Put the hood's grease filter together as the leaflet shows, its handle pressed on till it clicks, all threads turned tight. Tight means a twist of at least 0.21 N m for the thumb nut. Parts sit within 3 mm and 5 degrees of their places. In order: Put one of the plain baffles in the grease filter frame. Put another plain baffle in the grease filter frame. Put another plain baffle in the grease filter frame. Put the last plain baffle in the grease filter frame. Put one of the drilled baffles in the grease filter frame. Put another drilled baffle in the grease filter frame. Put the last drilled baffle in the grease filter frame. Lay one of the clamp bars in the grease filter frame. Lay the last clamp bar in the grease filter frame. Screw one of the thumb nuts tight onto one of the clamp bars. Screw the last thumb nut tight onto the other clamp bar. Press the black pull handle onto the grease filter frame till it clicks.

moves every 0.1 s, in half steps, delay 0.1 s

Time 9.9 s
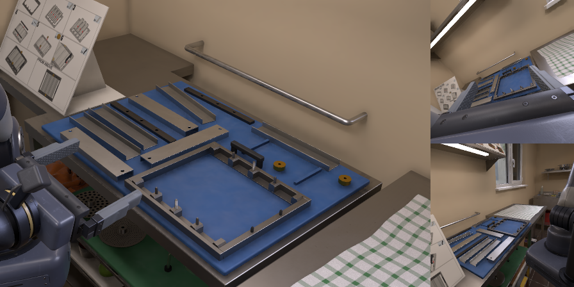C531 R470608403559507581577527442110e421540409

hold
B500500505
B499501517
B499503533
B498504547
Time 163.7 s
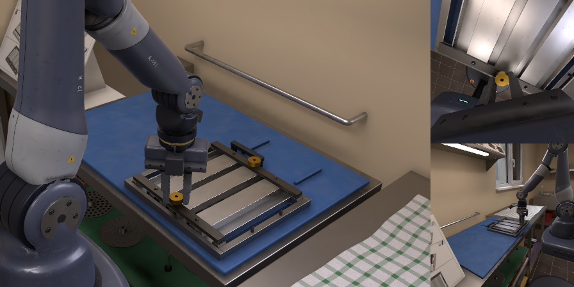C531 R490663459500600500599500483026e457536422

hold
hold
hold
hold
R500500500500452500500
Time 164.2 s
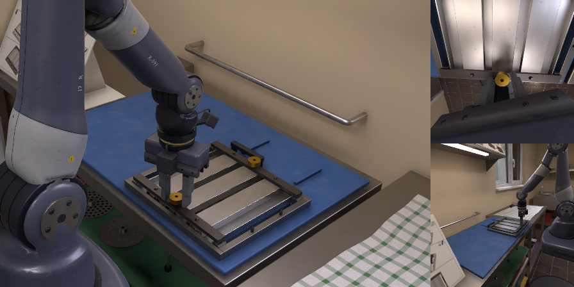C531 R490663460500600500589499454034e457536422

R500500500500402500500
R500500500500382500500
R501500498500384500500
R501500498500380500500
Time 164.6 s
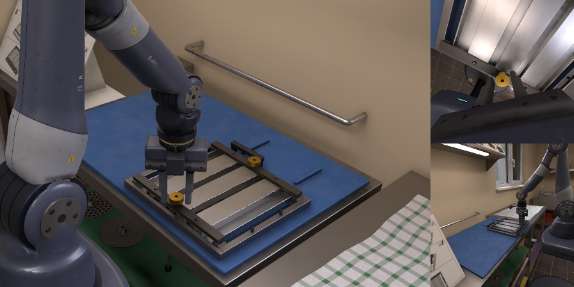C531 R490663460500600500600500510034e457536423

R499498497500382500500
R498498499500382500500
R500500500500382500500
R500500500500382500500
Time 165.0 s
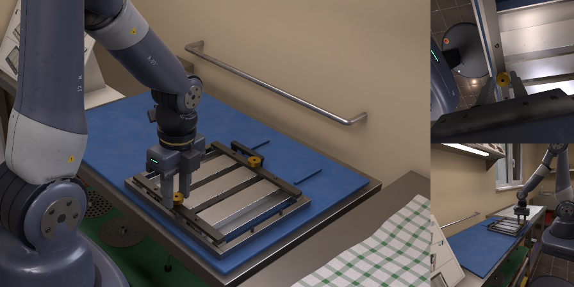C531 R490663460500600500556500583034e457536422

R501500498500382500500
R501500498498380499500
R501500498498382499500
R500498500500382500500
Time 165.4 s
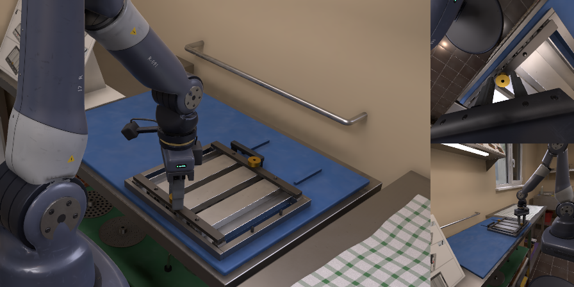C531 R490663460500600500471500596034e457536422

R501498498500382500500
R501500498500382500500
R498500499498382499500
R500500500498382499500
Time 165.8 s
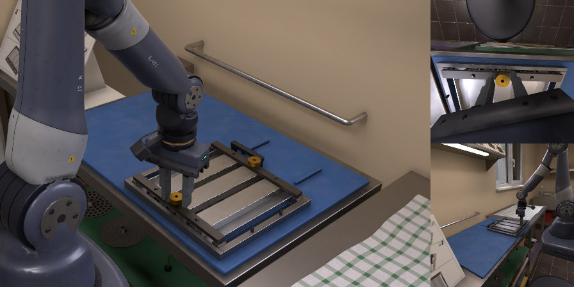C531 R490663459500600500407500537034e457536422

R501500498500382500500
R501500498500382500500
R501498498498384499500
R500498500498380499500
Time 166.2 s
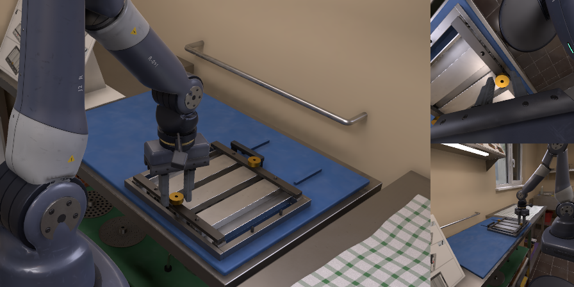C531 R490663459500600500412500452034e457536422

R500500500500382500500
R501500498500382500500
R501500498500380500500
R501500498500380500500
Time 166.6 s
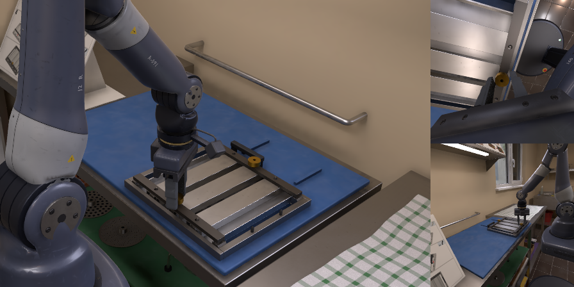C531 R490663460501600500481500402034e457536422

R500500500500390500481
R498498499500430500500
R498498499500474500500
R499498497
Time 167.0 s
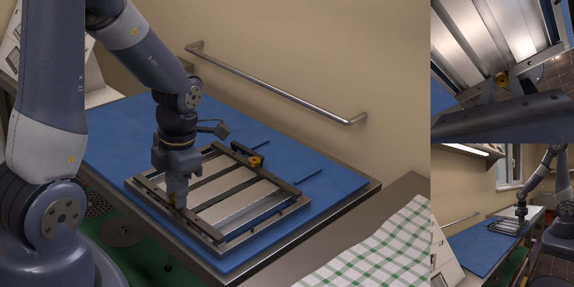C531 R490663460501600500554500416027e457536422

hold
hold
R499498497500550500500
R499498497500600500500
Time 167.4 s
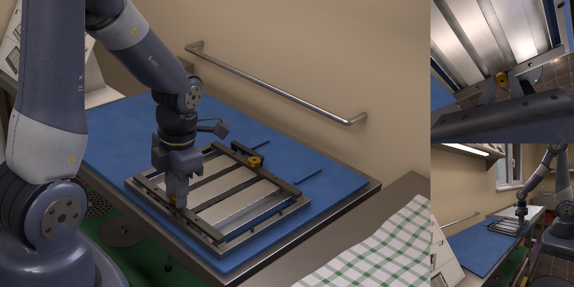C531 R490663460501600500551500414027e457536422

R499498497500618500500
R499498497500620500500
R499498497500620500500
R499500497500620500500
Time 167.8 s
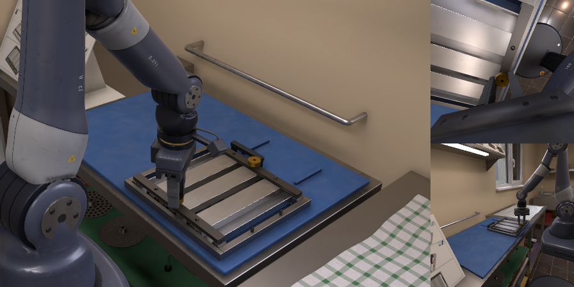C531 R490663460501600499467500406027e457536423

R499500497500618500500
R499500497502620501500
R499500497502622501500
R499500497500622500500
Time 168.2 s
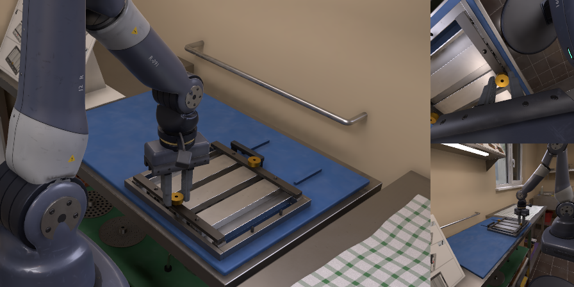C531 R490663460500600500406500466027e457536423

R499500497500618500500
R499500497500620500500
R499500497500620500500
R499500497500620500500
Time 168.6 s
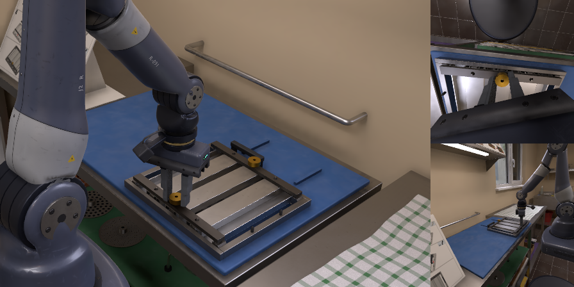C531 R490664460500600500414500551027e458536423

R499500497500620500500
R499500497500620500500
R499500497500618500500
R499500497500618500500
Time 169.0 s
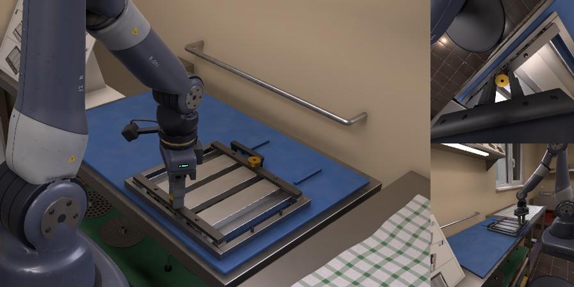C531 R490664460500600500485500599027e458536423

R499500497500620500500
R499500497500620500500
R499500497501620498500
R499500497501618498500
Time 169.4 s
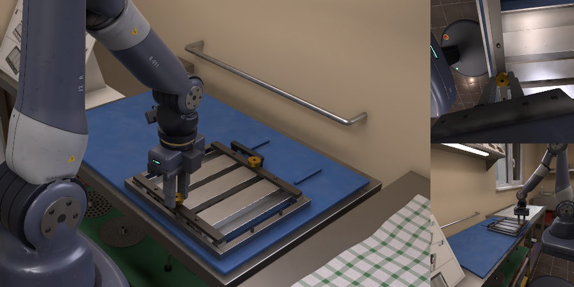C531 R490664460500600500567500574027e458536423

R499500497502620501500
R499500497502620501500
R499500497500620500500
R499500497500608500510
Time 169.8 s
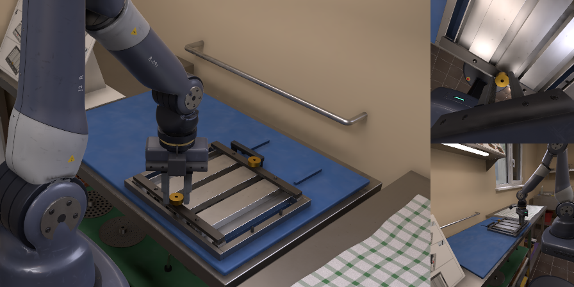C531 R490664460500600500600500494027e457536423

R499500497500568500508
hold
hold
R500498500500500500500
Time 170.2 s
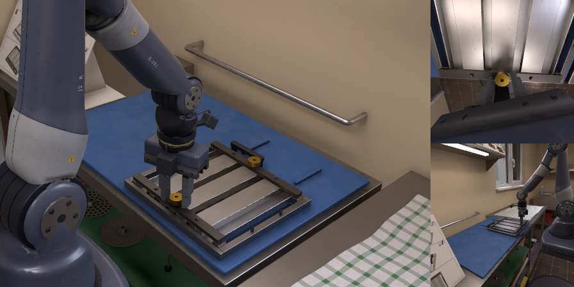C531 R490664460500600500589500454035e457536423

hold
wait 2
R501500498500450500500
R501500498500402500500
R500500500500384500500
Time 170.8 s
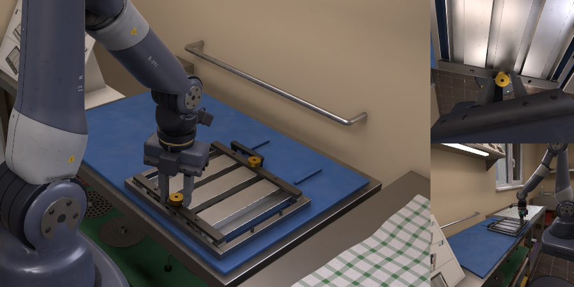C531 R490664459500600500597500478035e457536423

R500500500500382500500
R500500500500382500500
R501500498500382500500
R501500498500382500500
